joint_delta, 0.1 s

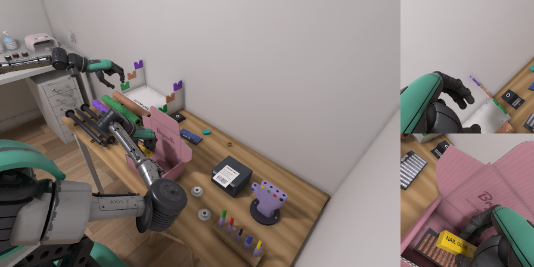R joints 57 31 -73 113 23 -98 74, 456 -64 114, -3 -13 -99, 99 -13 -1, 18, tips 15 30 124, 24 61 126, 6 65 124, -10 43 56, -22 42 51. L joints 60 67 -57 111 56 -37 26, 578 205 263, 39 -18 -90, -82 38 -43, 31, tips 15 -23 124, 24 -70 125, 6 -70 125, -10 -40 66, -22 -39 60. Torso joints 304. Base. Camera 38 -571 761, 64 40 -66, 57 -82 5

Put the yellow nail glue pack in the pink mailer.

R492500495479490524497485t501508498i499494498m500498499r500500500l500500500 L500499500500499499500501t500500500i500499500m500500500r500500500l500500501 B500500500
